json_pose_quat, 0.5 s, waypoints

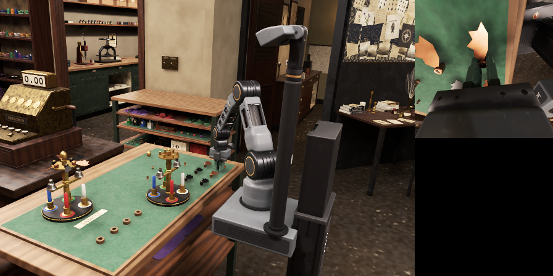R 362 -274 34, 0 0 -100, -100 0 0, 14. Base. Camera -301 1276 731, 41 -86 -30, -90 -44 4
{"arm": {"position": [0.362, -0.274, 0.034], "rotation": [0.001, -0.707, 0.707, 0.001], "gripper": 0.014}, "base": [0.000, 0.000, 0.000]}

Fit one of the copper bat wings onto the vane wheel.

{"arm": {"position": [0.378, -0.203, 0.121], "rotation": [0.000, -0.881, 0.473, -0.001], "gripper": 0.000}}
